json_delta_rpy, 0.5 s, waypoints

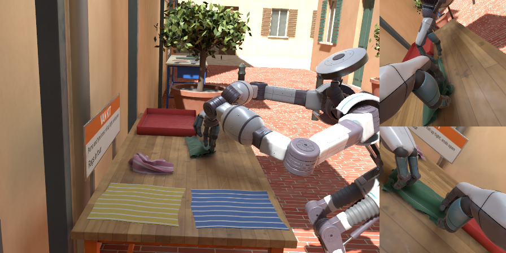R 807 -80 897, 10 2 -99, 97 23 10, 26, tips 21 35 153, 30 82 154, 6 83 154. L 783 116 897, 1 -3 -100, -18 98 -3, 50, tips 21 -23 153, 30 -93 155, 6 -94 154. Base. Camera 881 1900 1459, 0 -97 -26, -100 -2 4

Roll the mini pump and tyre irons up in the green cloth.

{"right": {"position": {"x": -0.2, "y": 0.1, "z": -7.5}, "grip": 0.23, "thumb": {"thumb_x": 0.0, "thumb_y": -1.5, "thumb_z": 0.3}, "index": {"index_x": 0.0, "index_y": 0.7, "index_z": -0.2}, "middle": {"middle_x": 0.0, "middle_y": -0.8, "middle_z": 0.1}}, "left": {"position": {"x": -0.3, "y": 0.0, "z": -8.6}, "rotation": {"roll": 0.1, "pitch": 0.1, "yaw": 0.1}, "thumb": {"thumb_x": -0.4, "thumb_y": 0.3, "thumb_z": 0.0}, "index": {"index_x": 0.0, "index_y": -0.1, "index_z": 0.0}, "middle": {"middle_x": 0.0, "middle_y": 0.1, "middle_z": 0.0}}}
